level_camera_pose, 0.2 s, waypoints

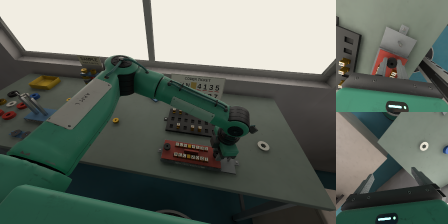R 600 330 197, 0 100 -1, -70 1 71, 110. L 201 510 254, 0 100 0, 3 0 -100, 27. Base. Camera 561, 0 72 70, 100 0 0
R650583299500600499430501571110 L550628313500600500503500400027 B500500500

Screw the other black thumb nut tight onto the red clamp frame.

L550627314500600500503500400038
